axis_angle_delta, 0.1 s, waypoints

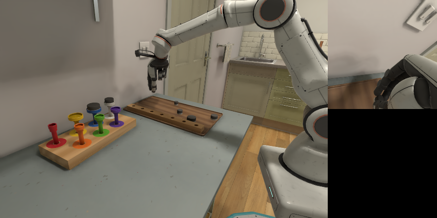R 714 -333 960, 2 -4 -100, 45 -89 4, 8, tips 22 53 177, 33 82 178, 9 82 178, -14 58 82, -31 59 74. Base. Camera 405 593 1248, 24 -89 -39, -96 -27 3

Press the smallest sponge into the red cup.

position: -1.2 7.7 1.3; rotation: 0.05 0.04 1.00 8.1; gripper: 0.0; thumb: 0.1 1.5 -0.5; index: -0.1 -0.6 -0.2; middle: -0.1 -0.7 -0.3; ring: 0.0 0.2 -0.2; little: 0.1 0.0 0.0
base: 0.0 0.0 0.0
